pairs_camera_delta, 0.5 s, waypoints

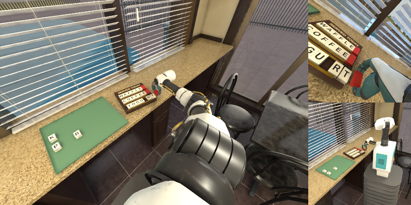R 22 -88 947, 0 69 72, -55 -60 58, 47, tips 14 17 124, 24 78 126, 7 78 125, -10 43 56, -22 42 51. Base. Head -56 46. Camera 676, 0 -69 -72

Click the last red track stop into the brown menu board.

position x=-28 y=+18 z=-11 rotation rx=-0.1 ry=-0.4 rz=-0.3 grip=-15 thumb thumb_x=+1 thumb_y=+20 thumb_z=-4 index index_x=-1 index_y=-10 index_z=-1 middle middle_x=+0 middle_y=-11 middle_z=-2 ring ring_x=+0 ring_y=+0 ring_z=+0 little little_x=+1 little_y=+0 little_z=+0 | base forward=+0 left=+0 turn_left=+0.0 | head pan=+0.1 tilt=+0.0
